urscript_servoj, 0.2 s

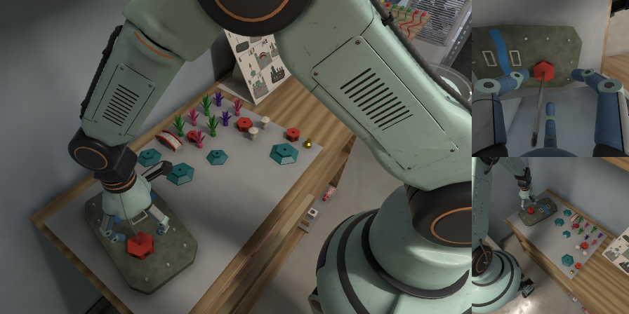R joints -27 38 103 -2 36 -110, 444 229 912, -1 0 -100, -75 66 1, 76, tips 0 -46 146, 40 23 146, -40 23 147. Torso joints 322. Base. Camera 73 374 1516, 40 -52 -75, -79 -61 0
servoj([-0.4678, 0.6663, 1.8004, -0.0435, 0.6260, -1.9119])
rq_move(118)
set_thumb([0.000, -0.046, 0.146])
set_index([0.040, 0.023, 0.146])
set_middle([-0.040, 0.023, 0.147])
set_torso([0.322])
set_base([0.000, 0.000, 0.0000])

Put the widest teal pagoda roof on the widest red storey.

servoj([-0.4252, 0.5856, 1.9164, -0.0406, 0.5894, -1.8949])
rq_move(130)
set_thumb([0.000, -0.041, 0.146])
set_index([0.036, 0.021, 0.146])
set_middle([-0.036, 0.020, 0.146])
set_base([0.000, 0.000, 0.0001])
